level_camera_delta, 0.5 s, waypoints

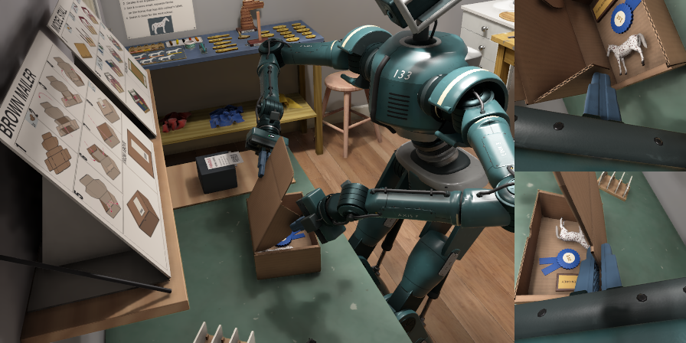R -42 710 1155, -13 47 -87, -87 -48 -12, 5. L 30 737 952, -56 65 52, 47 76 -45, 0. Base. Camera 884, -4 52 85, 100 9 0

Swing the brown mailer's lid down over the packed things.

R528524503494499537495 L515517482499496500501 B500500500
